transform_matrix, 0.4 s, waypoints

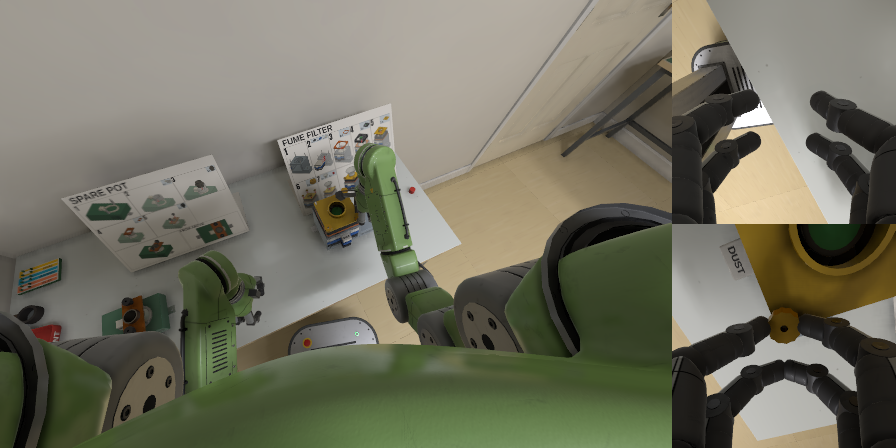R 457 -161 159, 0 0 -100, 100 -5 0, 17, tips 18 -16 146, 18 17 146, -18 4 141, -18 -5 141. L 237 189 180, 0 0 -100, 98 -18 0, 37, tips 19 26 146, 18 -26 147, -18 -26 147, -18 26 147. Base. Camera 94 -10 860, 44 -7 -89, -17 -99 0
right matrix: 0.051 0.999 0.001 0.457 0.999 -0.051 -0.001 -0.161 -0.001 0.001 -1.000 0.159; gripper: 0.017; thumb: 0.018 -0.016 0.146; index: 0.018 0.017 0.146; middle: -0.018 0.004 0.141; ring: -0.018 -0.005 0.141
left matrix: 0.183 0.983 -0.004 0.237 0.983 -0.183 0.001 0.189 0.000 -0.005 -1.000 0.180; gripper: 0.037; thumb: 0.019 0.026 0.146; index: 0.018 -0.026 0.147; middle: -0.018 -0.026 0.147; ring: -0.018 0.026 0.147
base: 0.000 0.000 0.000

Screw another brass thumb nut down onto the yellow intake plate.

right matrix: 0.192 0.981 -0.001 0.455 0.981 -0.192 -0.002 -0.162 -0.002 -0.001 -1.000 0.160; gripper: 0.002; thumb: 0.019 0.021 0.123; index: 0.018 -0.033 0.108; middle: -0.018 -0.031 0.113; ring: -0.018 0.031 0.113
left matrix: 0.189 0.982 -0.004 0.236 0.982 -0.189 0.002 0.188 0.001 -0.004 -1.000 0.180; thumb: 0.019 0.027 0.146; index: 0.018 -0.027 0.147; middle: -0.018 -0.026 0.146; ring: -0.018 0.026 0.146
